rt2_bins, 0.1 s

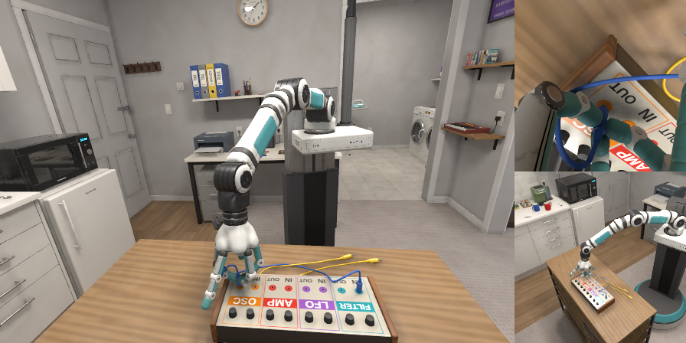R 701 -423 68, 20 -4 -98, 38 92 4, 7, tips 0 -11 132, 106 -34 135, 7 10 132, -7 9 132, -101 -33 139. Base. Camera 1172 -396 505, -94 7 -33, 10 99 -7

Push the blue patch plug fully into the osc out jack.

0 128 128 128 128 128 128 255 128 128 128 127 128 128 128 128 128 128 128 128 128 128 128 128 128 128
